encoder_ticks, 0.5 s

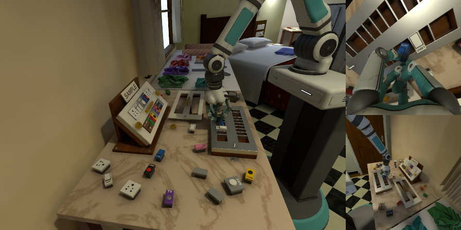R joints -1 28 121 4 38 15, 474 15 853, -12 4 -99, 95 -29 -13, 16, tips 0 -21 144, -20 7 91, 8 11 147, -8 10 146, 14 4 117. Torso joints 669. Base. Camera 779 684 1294, -13 -85 -51, -98 17 -5
2042,2369,3420,2092,2484,2215,16,0,-21,144,-20,7,91,8,11,147,-8,10,146,14,4,117,669,0,0,2048

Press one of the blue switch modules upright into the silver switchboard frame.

2042,2342,3423,2089,2507,2217,15,0,-18,141,-20,7,93,8,12,147,-8,11,146,17,5,114,669,0,0,2048
